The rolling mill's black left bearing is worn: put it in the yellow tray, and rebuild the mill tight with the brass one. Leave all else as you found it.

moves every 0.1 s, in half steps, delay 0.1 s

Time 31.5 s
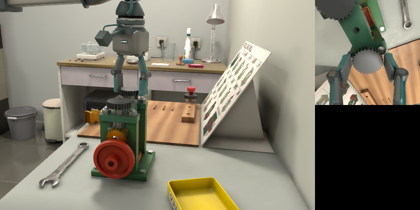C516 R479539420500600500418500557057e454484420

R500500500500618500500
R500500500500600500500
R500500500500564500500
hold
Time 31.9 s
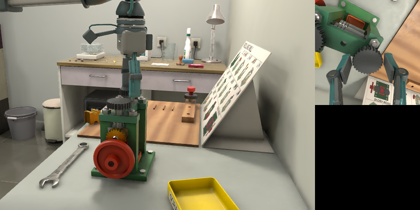C516 R479539420500600500472500596057e454484420

hold
R500500500500502500460
R500500500500500500460
R500500500500500500460
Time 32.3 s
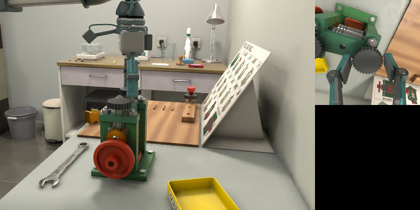C516 R479539420500600500480500598057e454484420

hold
R500500500500500500460
R500500500500500500490
R500500500500500500490
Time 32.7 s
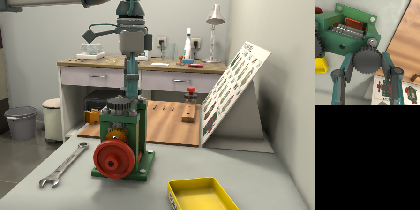C516 R479539420500600500480500598048e454484420

R500500500500500500490
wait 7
R500500500500460500500
R500500500500418500500
R500500500500384500500
R500500500500372500500
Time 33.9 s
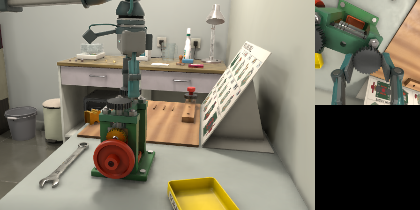C516 R479539420500600500461500592048e454484420

R500500500500368500500
R500500500500366500500
R500500500500366500500
R500500500500366500500
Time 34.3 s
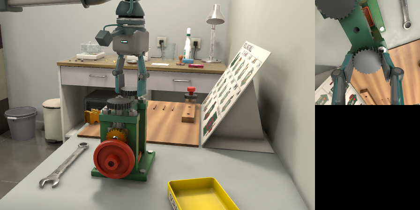C516 R479539420500600500408500539048e454484420

R500500500500366500500
R500500500500364500500
R500500500500364500500
R502500500500364500500
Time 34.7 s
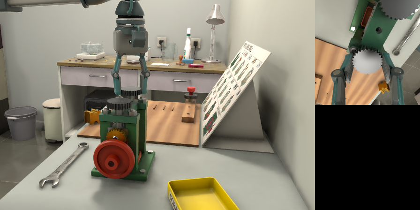C516 R479539420500600500408500460048e454484420

R502500500500366500500
R502500500500366500500
R502500500500366500500
R502500500500366500500
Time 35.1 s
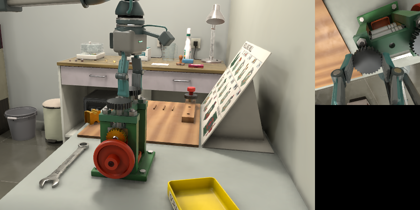C516 R479539420500600500465500406048e454484420

R502500500500364500500
R502500500500364500500
R502500500500364500500
R502500500500366500500
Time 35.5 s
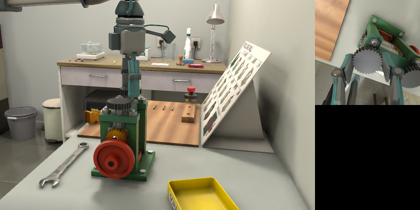C516 R479539420500600500544500410048e454484420

R502500500500366500500
R500500500500366500500
R500500502500366500500
R500500502500364500500
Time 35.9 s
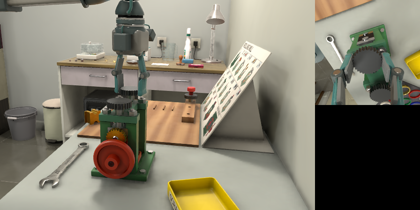C516 R479539420500600500595500469048e454484420

R500500500500364500500
R500500500500364500500
R500500500500366500500
R500500500500368500500
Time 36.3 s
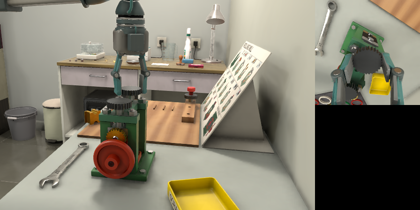C516 R479538420500600500588500547048e454484420

R500500500500382500500
R500500500500400500510
R500500500500436500509
hold
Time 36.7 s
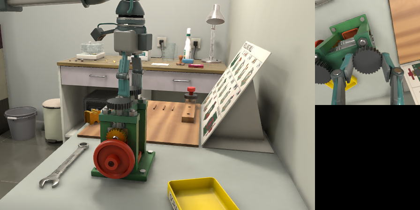C516 R479538420500600500535500594048e454484420

R500500500500490500500
R500500500500504500500
R500500500500538500500
R500500500500576500500
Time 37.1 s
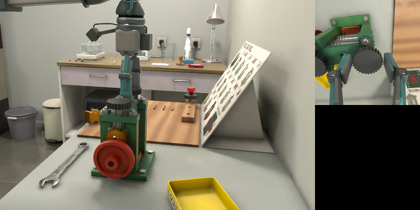C516 R479538420500600500522500598057e454484420

R500500500500604500500
R500500500500618500500
R500500500500624500500
R500500500500626500500
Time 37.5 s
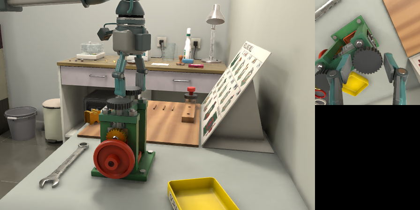C516 R479538420500600500568500573057e454484420

R500500500500626500500
R500500500500626500500
R500500500500626500500
R500500500500624500500
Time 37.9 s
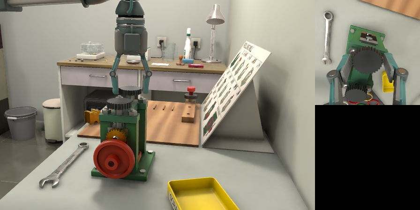C516 R479538420500600500600500507057e454484420

R500500500500612500500
R500500500500592500500
R500500500500560500500
hold
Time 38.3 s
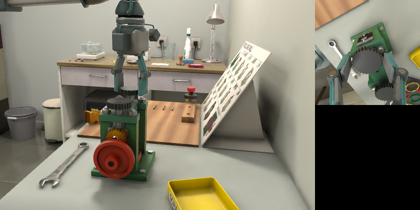C516 R479538420500600500582500442057e454484420

hold
R500500500500500500460
R500500500500500500460
R500500500500500500460
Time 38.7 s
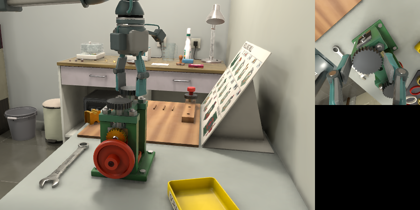C516 R479538420500600500574500432057e454484420

R500500500500500500460
R500500500500500500490
R500500500500500500490
R500500500500500500490
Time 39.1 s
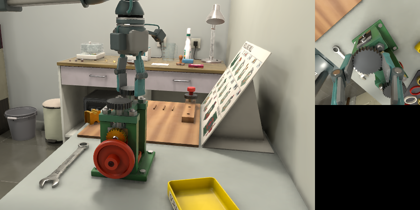C516 R479538420500600500574500432048e454484420

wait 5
R500500500500462500500
R500500500500424500500
R500500500500392500500
R500500500500380500500
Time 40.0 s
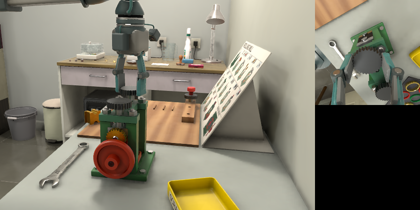C516 R479538420500600500589500454048e454484420

R500500500500376500500
R500500500500374500500
R500500500500374500500
R500500500500374500500
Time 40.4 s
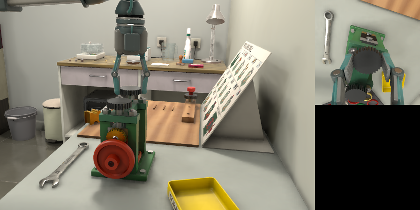C516 R479538420500600500597500526048e454484420

R500500500500374500500
R500500500500376500500
R500500500500388500500
R500500500500406500500
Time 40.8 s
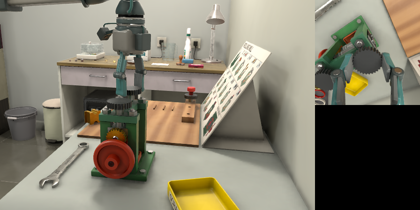C516 R479538420500600500553500585048e454484420

R500496500500440500500
R500494500
hold
hold
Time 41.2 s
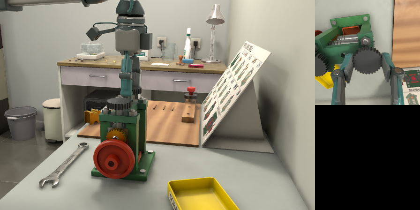C516 R479538420500600500522500598048e454483420

hold
R500498500
hold
R500494500
R500482500
R500464502
R503444506500504500500
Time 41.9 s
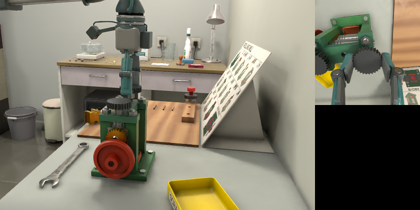C516 R479537420500600500522500598048e454482420

R507434515500514500500
R522450541500540500500
R536480570500570500500
R550510598500594500500
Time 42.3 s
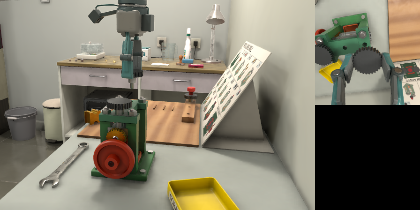C516 R480527422500600500530500595048e456474422

R556526611500608500500
R559532617500614500500
R561534616500616500500
R561536616500616500500
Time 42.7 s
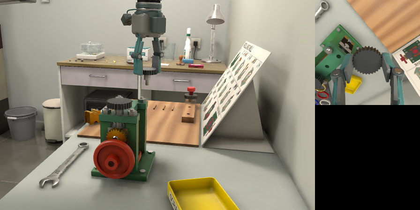C516 R489530440500600500579500561048e465476438

R559536617500616498500
R560534619500616498500
R559534617500616500500
R559534617502616500500
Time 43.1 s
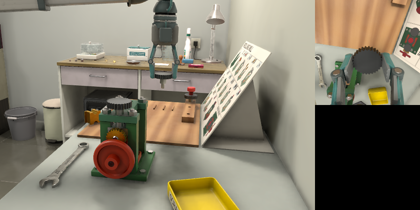C516 R500537461500600499600500497048e476482456

R559534617502616500500
R559534617500616498500
R559534617500616500500
R559534617500616500500
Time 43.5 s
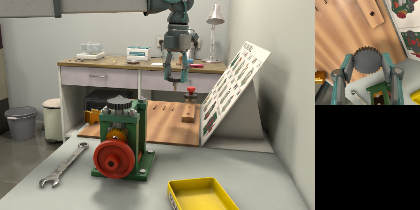C516 R511543481500600500575500434048e487487474

R559534615502614500500
R555538607502606500500
R547544595500594500500
R533552565500566500500
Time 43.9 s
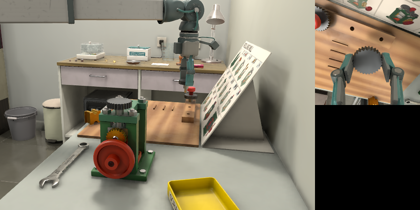C516 R521550501500600500517500401048e498493493

R519560537500540498500
R507558515
R501548504
R500528500
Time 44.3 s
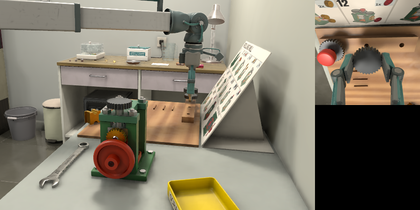C516 R526560510500600500486500401048e502502501

hold
hold
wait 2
R500500500
R500504502
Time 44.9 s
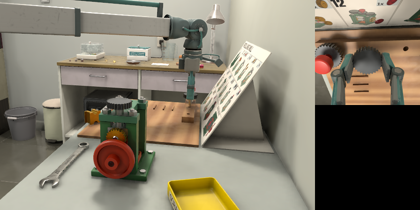C516 R526563510500600500486500401048e502506501

R498508502
R498510502
R500510500
R500508500
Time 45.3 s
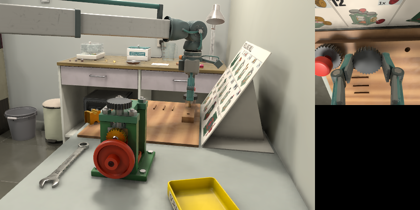C516 R525565510500600500486500401048e502507501

R500508500
R500508500
R500510500
R500510500
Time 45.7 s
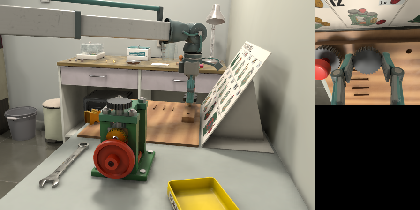C516 R526567510500600500486500401048e502508501

R500510500
R500508500
R500506500
hold
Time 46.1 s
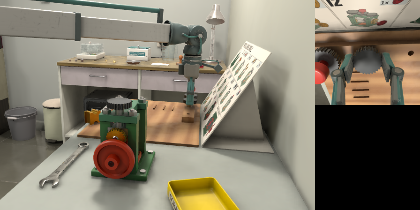C516 R526569510500600500486500401048e502510501

hold
R500502500500500500511
hold
hold
hold
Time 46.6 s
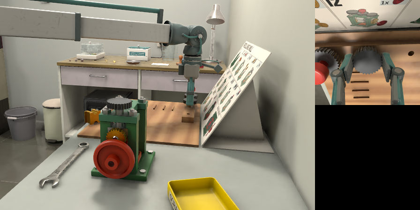C516 R526569510500600500486500401052e502510501

hold
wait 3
R500484500
R500466498
R500436498
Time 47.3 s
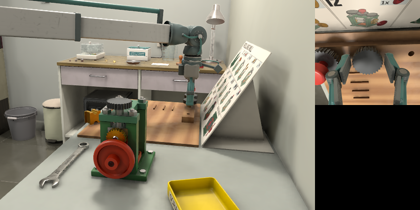C516 R526569510500600500486500401059e502510501

R497416493500504500500
R486412470500522502500
R474424440500544502500
R460446410500566500500
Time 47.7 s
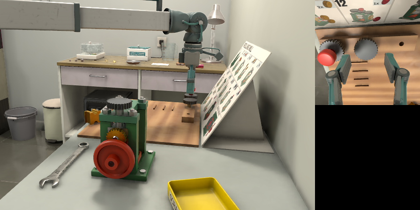C516 R525556509500600500482500402059e501499500

R452464391500580500500
R449474382500586500500
R448476380500588500500
R448478378500588500500
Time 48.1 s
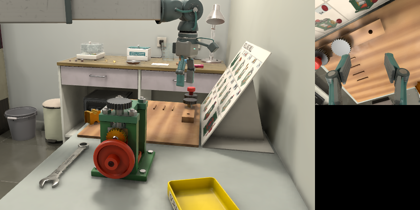C516 R517548492500600500442500418059e494492484

R446480380500588500500
R448480378500588500500
R448478380500588500500
R448476380498588500500
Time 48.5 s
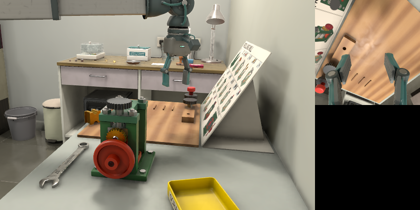C516 R508544470500600500409500459059e484489464

R448476380498590500500
R448478378498590500500
R448480380500588500500
R448480380500588500500
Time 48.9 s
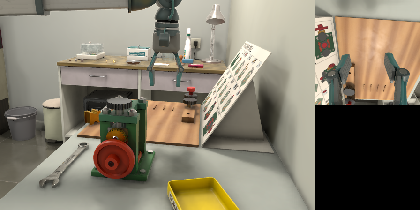C516 R499540449500600500401500512059e474485446

R446478380500588500500
R446476378500588500500
R446478378500588500500
R448478380500588502500
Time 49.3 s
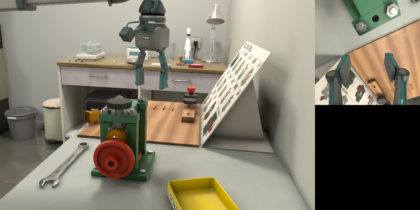C516 R490536428500600500420500560059e465482427

R449480382498588502500
R451482385498584500500
R455484395498578500500
R464490417500560500500
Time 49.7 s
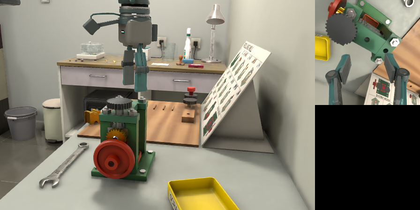C516 R481533408500600500462500592059e456479409

R474494442500542500500
R486500470500524500500
R495500487
hold
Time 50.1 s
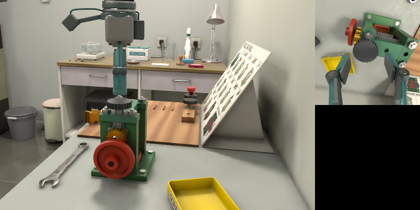C516 R475531396500600500491500600059e451478399

hold
R500500500
R500502500
R500510500
R500520500
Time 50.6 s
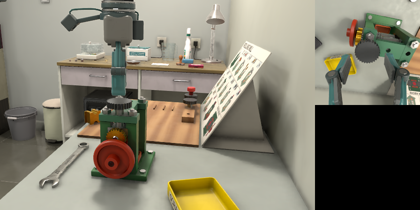C516 R475531395500600500492500600059e451478399

R500530500
R500534500
R500532500
R500528500
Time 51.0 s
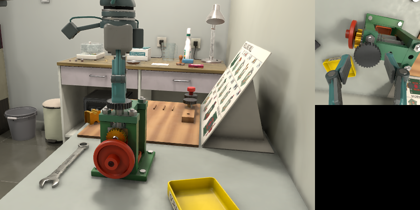C516 R475536395500600500492500600059e451481399

R500518500
hold
hold
R500500500500500500460
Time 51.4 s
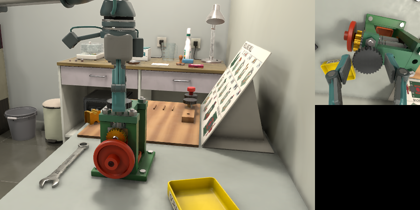C516 R475540395500600500492500600059e451485399

R500500500500500500460
R500500500500500500460
R500500500500500500460
R500500500498500500460
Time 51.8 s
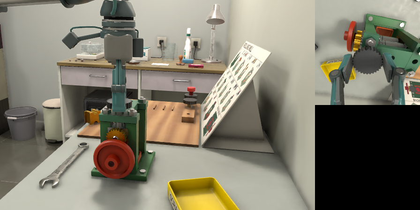C516 R475540395500600500492500600048e451485399

R500500500498500500490
R500500500500500500490
R500500500500500500490
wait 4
R500500500500460500500
